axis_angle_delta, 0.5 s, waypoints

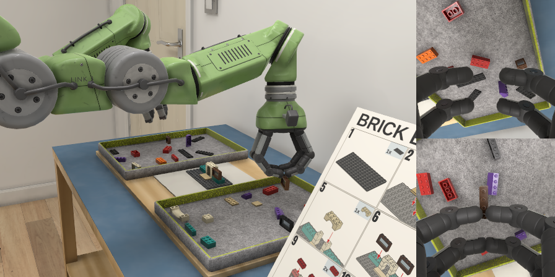R 619 -185 80, -4 -17 -99, -94 33 -2, 2, tips 18 -10 131, 18 8 131, -18 6 130, -18 -6 129. L 523 230 101, 22 -10 -97, 42 91 0, 24, tips 19 20 130, 18 -20 131, -18 -20 131, -18 20 131. Base. Camera 113 -865 425, 43 85 -31, 89 -45 1

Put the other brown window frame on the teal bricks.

right position: -4.7 19.6 1.7; rotation: 0.01 -0.10 1.00 15.6; gripper: 0.1; thumb: 0.0 0.6 -0.3; index: 0.0 -0.9 -0.5; middle: 0.0 -0.7 -0.4; ring: 0.0 0.7 -0.4
left position: 0.0 0.0 0.0; gripper: 2.4; thumb: 0.0 0.0 0.0; index: 0.0 0.0 0.0; middle: 0.0 0.0 0.0; ring: 0.0 0.0 0.0
base: 0.0 0.0 0.0
